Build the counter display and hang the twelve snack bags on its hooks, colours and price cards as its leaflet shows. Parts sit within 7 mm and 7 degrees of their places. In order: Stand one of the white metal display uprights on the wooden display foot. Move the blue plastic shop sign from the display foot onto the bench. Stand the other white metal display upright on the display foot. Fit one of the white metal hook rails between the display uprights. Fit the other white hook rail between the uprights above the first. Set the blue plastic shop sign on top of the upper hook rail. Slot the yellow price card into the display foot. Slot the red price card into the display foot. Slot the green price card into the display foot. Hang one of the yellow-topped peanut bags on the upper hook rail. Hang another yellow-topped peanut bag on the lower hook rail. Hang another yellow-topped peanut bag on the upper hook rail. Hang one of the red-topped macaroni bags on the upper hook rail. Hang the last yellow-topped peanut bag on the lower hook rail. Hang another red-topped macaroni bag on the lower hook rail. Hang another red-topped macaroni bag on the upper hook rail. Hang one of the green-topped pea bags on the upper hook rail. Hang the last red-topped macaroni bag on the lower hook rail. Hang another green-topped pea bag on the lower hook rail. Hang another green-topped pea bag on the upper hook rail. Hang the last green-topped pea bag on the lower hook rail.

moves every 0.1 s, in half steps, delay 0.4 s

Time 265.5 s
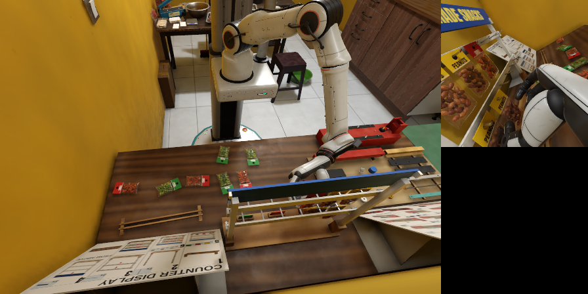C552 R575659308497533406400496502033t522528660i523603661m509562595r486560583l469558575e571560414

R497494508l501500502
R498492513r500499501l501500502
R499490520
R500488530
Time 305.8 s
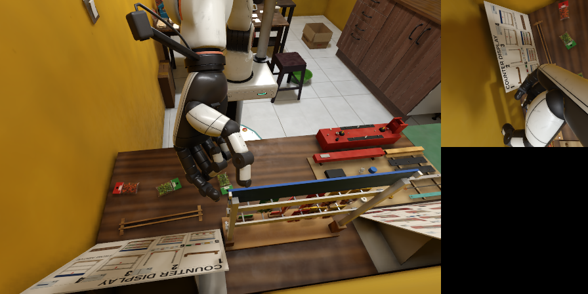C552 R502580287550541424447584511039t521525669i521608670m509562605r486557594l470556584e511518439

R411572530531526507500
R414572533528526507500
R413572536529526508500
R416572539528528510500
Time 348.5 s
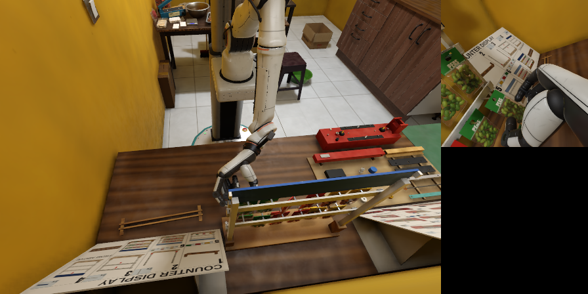C552 R517660309516544411401502483024t524534655i524596657m509564589r486561579l469559572e531540410

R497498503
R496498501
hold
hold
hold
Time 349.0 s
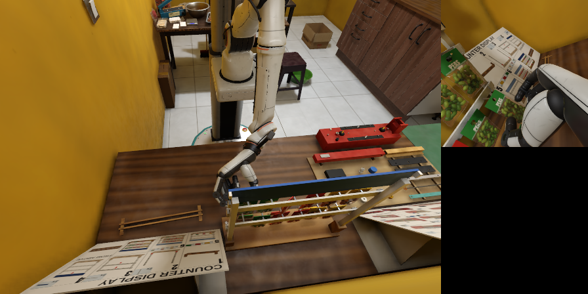C552 R517660309517543411402502482024t524534655i524596657m509564589r486561579l469559572e531539411

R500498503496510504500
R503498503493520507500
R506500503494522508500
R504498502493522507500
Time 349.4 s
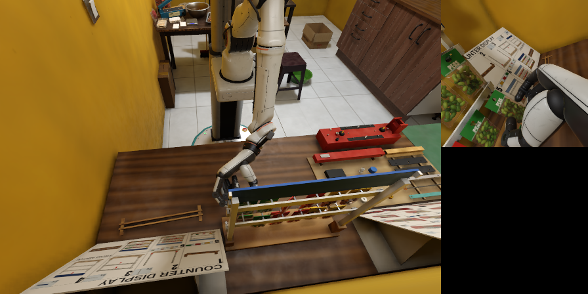C552 R517659309517543411402502482024t524534655i524596657m509564589r486561579l469559572e531539410

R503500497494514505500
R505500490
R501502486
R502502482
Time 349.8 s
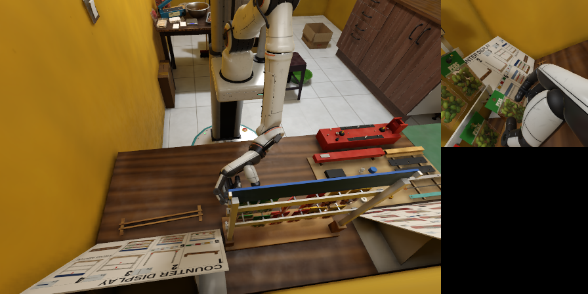C552 R516659309503540409400497495024t524534655i524596657m509564589r486561579l469559572e536543409

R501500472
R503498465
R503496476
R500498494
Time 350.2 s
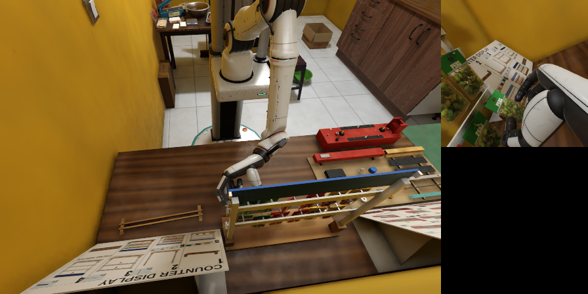C552 R517660307499539408400495500024t524534655i524596657m509564589r486561579l469559572e539546407

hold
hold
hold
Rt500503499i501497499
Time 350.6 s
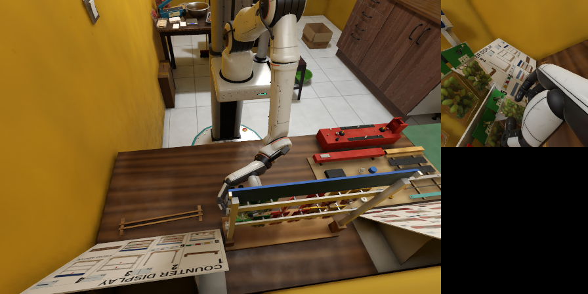C552 R518660301499539408400495500024t524534655i524596657m509564589r486561579l469559572e539549405

Rt501500500i500499500
Rt500499500i500501500
Rt500498500i500502500
Rt499497500i499503500
Rt496494507i498508505m500498507r500498506l501498505
Rt498495507i498508507m500499508r500498505l500498505
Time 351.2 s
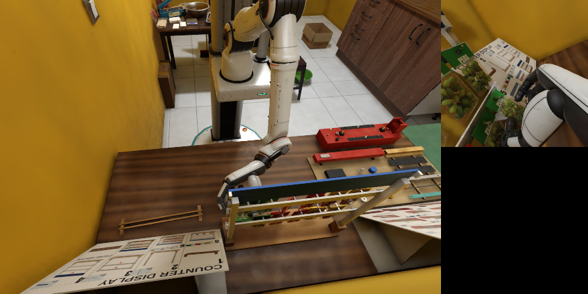C552 R518660301499539408400495499025t524534655i524596657m509564589r486561579l469559572e539549405

Rt498498504m500500508r500497510l501497508
Rm500500508r500499506l500499505
Rm500499507r500500505l500500504
Rt500500501m500499505r500500503l501500502
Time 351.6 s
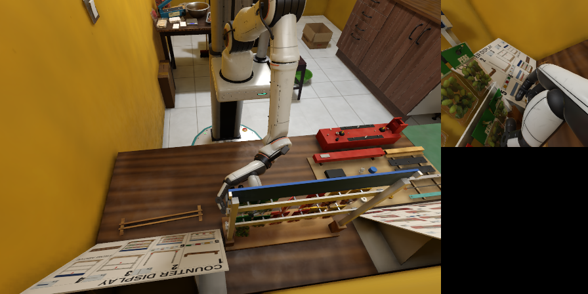C552 R518660301499539408400495499030t523530657i523600658m509563591r486560581l469559573e539549405

R500498503t501499501m500500503r500500503l501499503
R500496508l501500502
R499492514r500499502l500500502
R499488520
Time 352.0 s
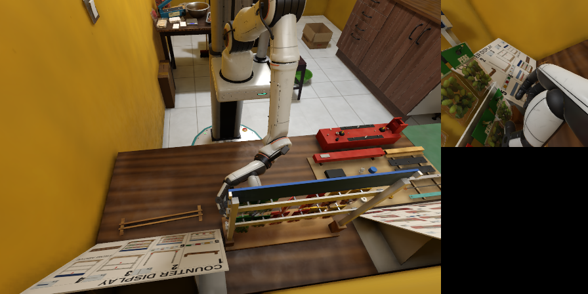C552 R518660301499539408400495499035t521528661i522606664m509562601r486558589l469556581e539549405

R499486528
R505482538
R515476549500496500500
R539468549500488500500
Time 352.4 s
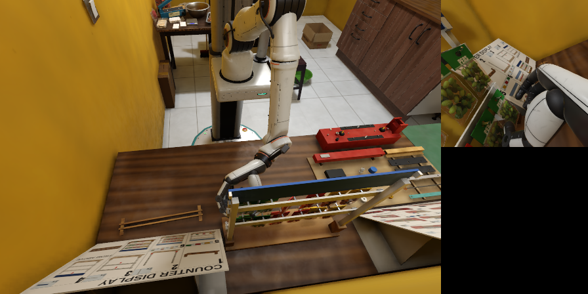C552 R518659302499539408400495499035t522528662i522606664m509562605r486558593l470556584e539548406

R570460539500476500500
R593458534501468499500
R594464538504468496500
R596466546503468494500
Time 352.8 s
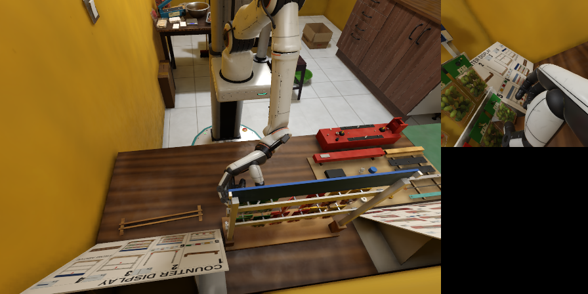C552 R519656309499539408400495499035t522528662i522606664m509562606r486557594l469556585e539542410

R597466550503470494500
R588470547504476496500
R570476539503484497500
R548482526501490499500
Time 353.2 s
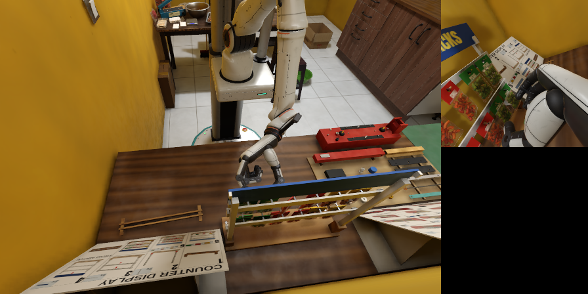C552 R538648319518540410402497478035t522528662i522605664m509562606r486557594l469556585e542532422

hold
R503498503
hold
R499498501
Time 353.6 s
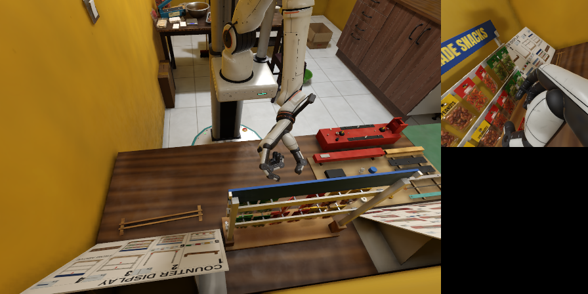C552 R558641330534542416407500463035t522527662i522605664m509562606r486557594l469556585e544525433

hold
hold
Ri500501501
Rt501492506i499510508
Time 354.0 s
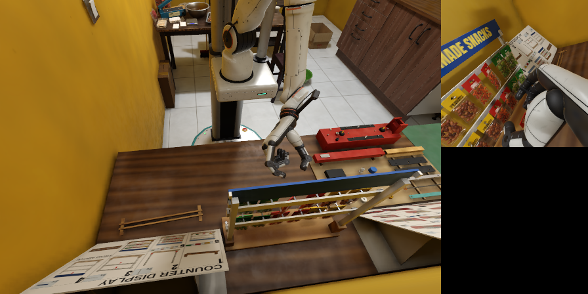C552 R561641331535542416408500461035t522527662i522605664m509562606r486557594l469556585e544524435

Rt502479513i498525514
Rt500467513i500535510
Rt497470507i501528503
Rt499480500
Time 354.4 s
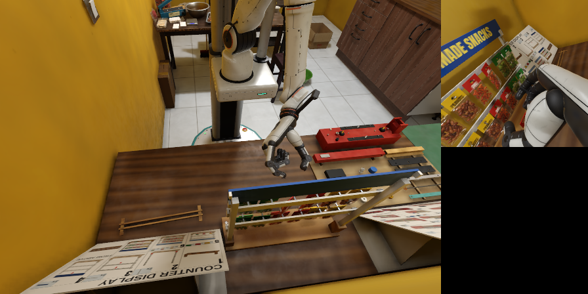C552 R561640331536542416408500461035t522527662i522606664m509562606r486557594l469556585e544524435

Rt500491498i501505499
Rt500496499
hold
hold
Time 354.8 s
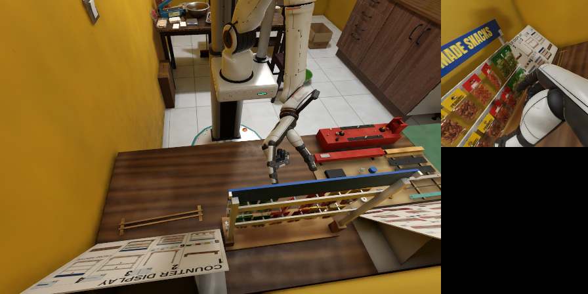C552 R561640331536542416408500461088t522494677i521644677m509562606r486557594l469556585e544524435

R497496500t500510501i500495501
R493494498497502500500t500512502i499490502
R492492497t500513501i500489501
R490490495497504500500t500512500i500488500
R490488495496504501500t500510500i500488500
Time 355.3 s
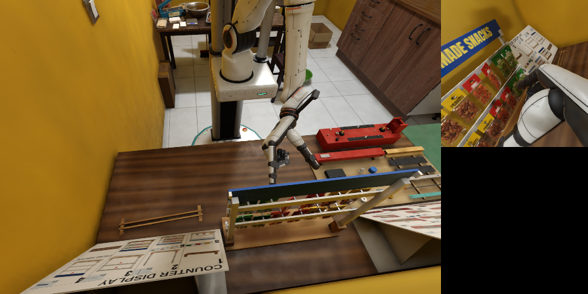C552 R561640331536542416408500461100t521484675i522648676m509562606r486557594l469556585e544524435

R490490495496504501500t500510500i500488500
R490490495494504500500t500511500i500487500
R490490495t500510500i500488500
R490490495497502500500t500509500i500488500
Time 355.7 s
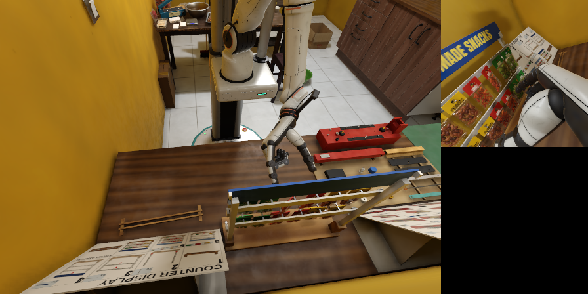C552 R559639330534540415407499462076t521501677i522634678m509562606r486557594l469556585e544524435

R490488495494504500500t500509500i500488500
R490486495494506500500t500509500i500488500
R490486495493506501500t500509500i500488500
R489484497492506500500t500510500i500488500
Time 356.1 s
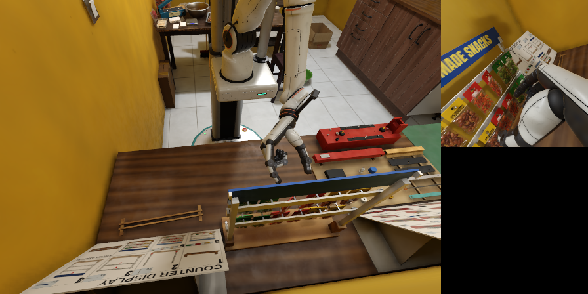C552 R557637329532538413406498465055t521514677i521617678m509562606r486557594l469556585e544524434

R487486498490506498500t500510500i500488500
R487486495490506498500t500511500i500488500
R486486494492506500500t500512500i501490500
R487484495492506500500t500512500
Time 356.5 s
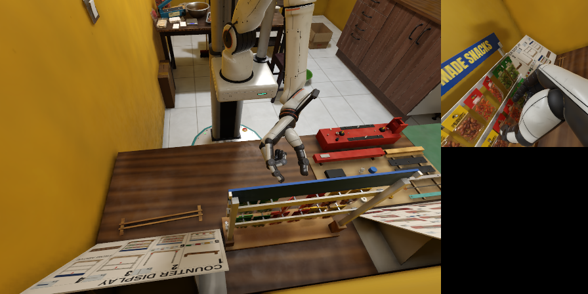C552 R555634327529535411405496468036t521525677i522602678m509562606r486557594l469556585e544525434

R487484495492506500500t500501499
R487486495490506498500t500504499i500494499m500500498r500500498l501500499
R487486495490506498500i500499500m499500500r499500500l501500500
R489486497490506498500t500504500
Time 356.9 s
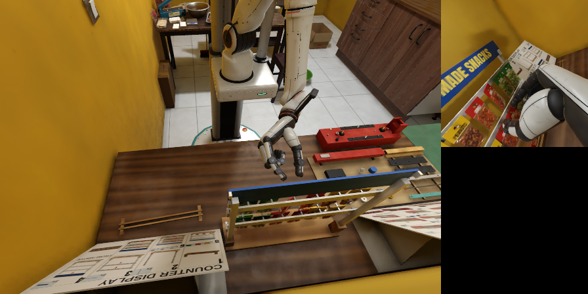C552 R553631326526529408404495472018t521536677i522589678m509562606r486557594l469556585e545526432

R490488495490504498500t500504500m500500501r500500501
R490490495489504497500t500501499i500498499
R490488495490504495500t499501500i499501500
R492488497490504495500t499501500
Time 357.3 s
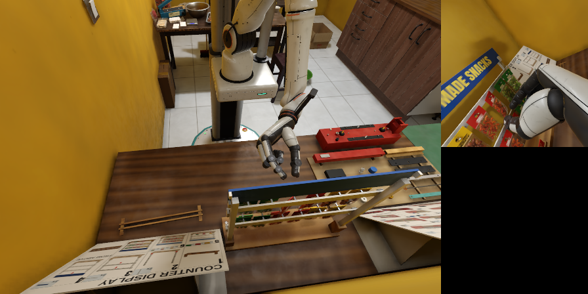C552 R550628324522523405403495476007t522544676i523582678m509562605r486557593l470556584e545527431

R492488497490504495500t500501501
R490490495490504495500
R490490495489504497500
R492490494490504498500
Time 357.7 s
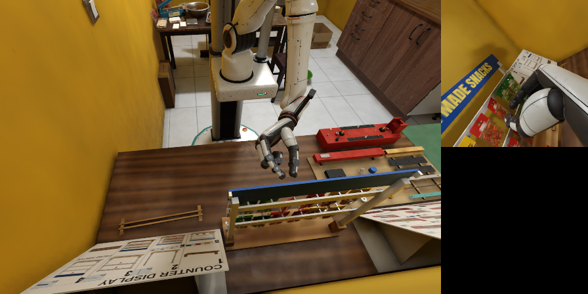C552 R548625323519516403402495480003t522548676i523582678m509562605r486557594l470556585e546528429

R495490494492504497500
R495492491
R496494490497502497500
R498494489497500497500
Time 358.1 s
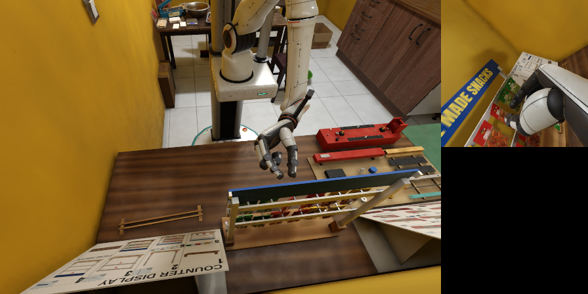C552 R546622321517507402401497483003t521549677i522583678m509562606r486557594l470556585e547530427

R498496489
R495496488497500500500
R495496488496502498500
R498496489
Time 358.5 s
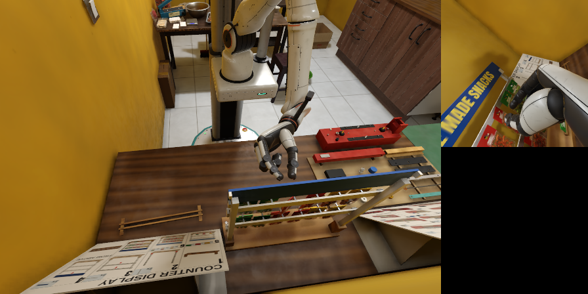C552 R546621319515503401401498485003t521549677i522583678m509562606r486557594l470556585e547531425

R496496490
R495496491499500499500
R497496494
R500496497
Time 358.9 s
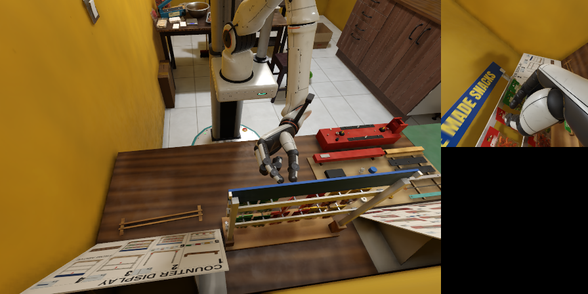C552 R545620316514501401401499486003t521549677i522583678m509562606r486557594l470556585e547533423

hold
hold
hold
hold
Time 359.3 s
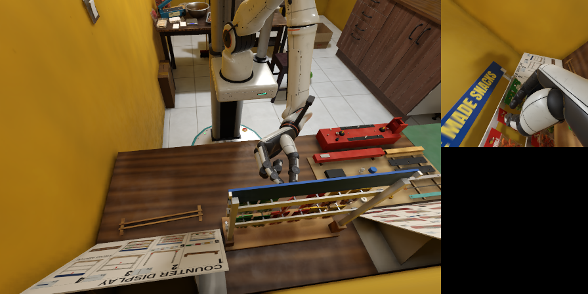C552 R545620313514500401401500486003t521549677i522583678m509562606r486557594l470556585e546533422

R497498503
hold
R498498504
R498498504
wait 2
R499498490
R501500477
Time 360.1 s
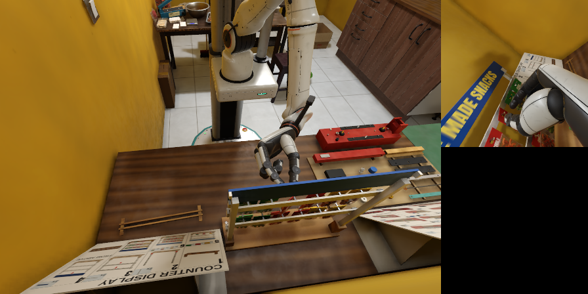C552 R545620313514500401401500486003t521549677i522583678m509562606r486557594l470556585e546533423

R501500477
R499498484
R498498489
R499498490
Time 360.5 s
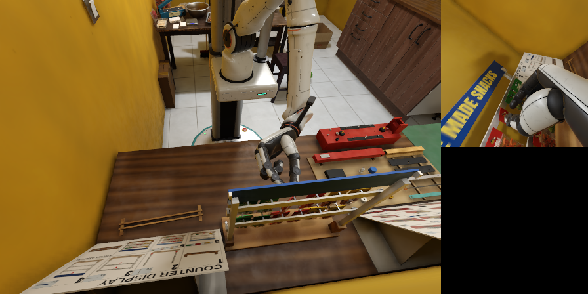C552 R545619312514500401401500486003t521549677i522583678m509562606r486557594l470556585e546533422

R500498492
R499498493
R499498496
R497498497
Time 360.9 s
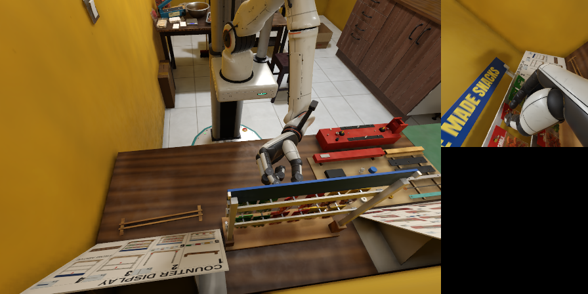C552 R546620308514500401401500486003t521549677i522583678m509562606r486557594l470556585e546535420

R499498499
hold
hold
hold
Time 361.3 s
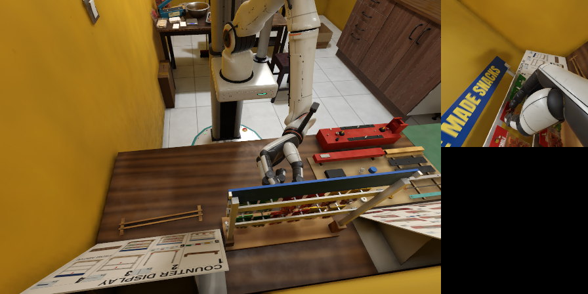C552 R546620306514500401401500486003t521549677i522583678m509562606r486557594l470556585e546536419

hold
R497498503499500499500
hold
hold
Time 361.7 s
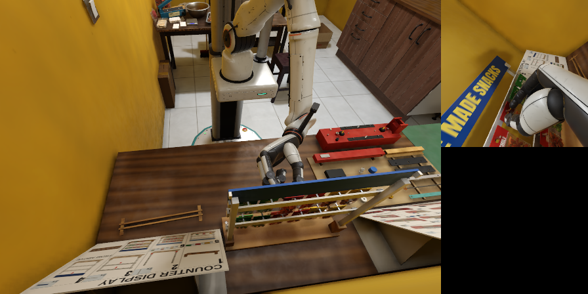C552 R546620306514500401401500486003t521549677i522583678m509562606r486557594l470556585e546536419

hold
hold
R498498507
R498498515
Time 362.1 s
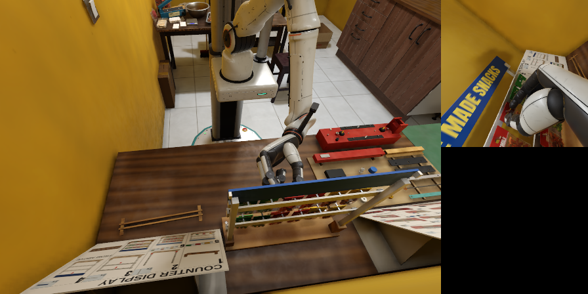C552 R546620306514499401401500486003t521549677i522583678m509562606r486557594l470556585e546536419

R497498524
R493498534
R479502551500500497500
R463504563502500496500
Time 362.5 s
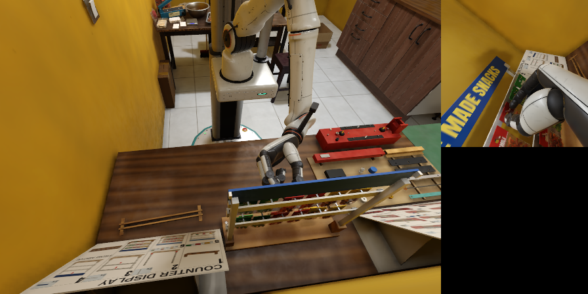C552 R546620306514499401401500486003t521549677i522583678m509562606r486557594l470556585e546536419

R439500540501500499500
R423496502
R442496466499500501500
R477494454497502503500
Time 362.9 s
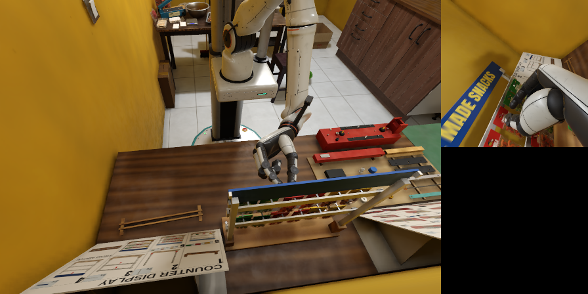C552 R543620315514500401401501486003t521549677i522583678m509562606r486557594l470556585e546533422

R497494467
R502496490
hold
hold
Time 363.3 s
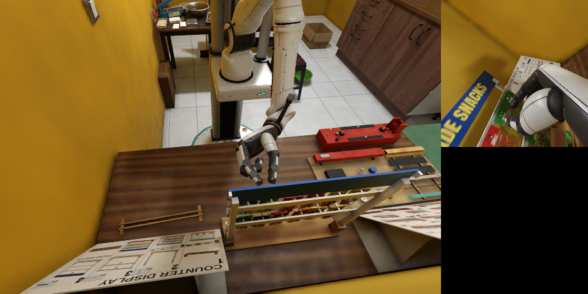C552 R531620313515500401401501485003t521549677i522583678m509562606r486557594l470556585e539531422

R499500487
R501500475
R501500475
R501498483
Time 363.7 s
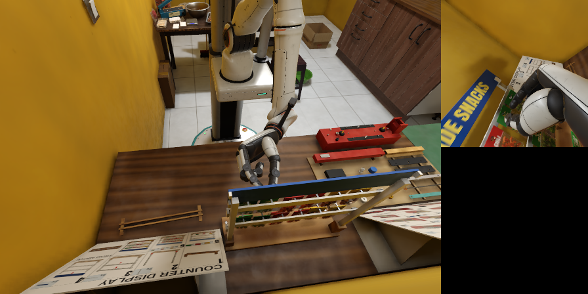C552 R531620311514499401401500486003t521549677i522583678m509562606r486557594l470556585e539532420

R500498492
R500498494
R499498496
R497498497
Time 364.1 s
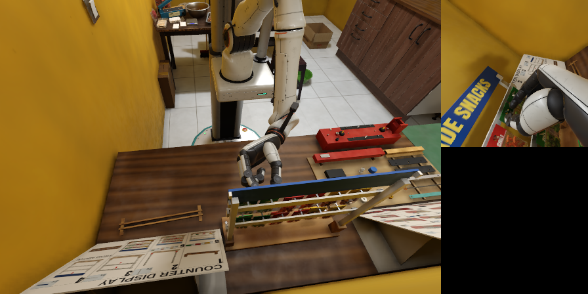C552 R531620306514499401401500486003t521549677i522583678m509562606r486557594l470556585e539534418

R499498499
hold
hold
hold
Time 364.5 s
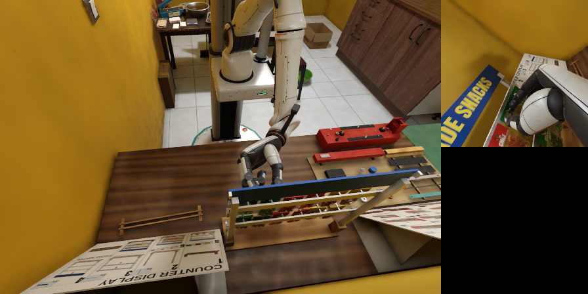C552 R532620304514499401401500486003t521549677i522583678m509562606r486557594l470556585e539535418

hold
hold
hold
hold
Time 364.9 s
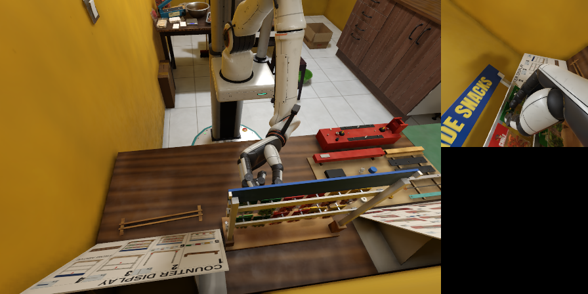C552 R532620304514499401401500486003t521549677i522583678m509562606r486557594l470556585e539535418

R497498508
R498498515
R497498524
R493498531
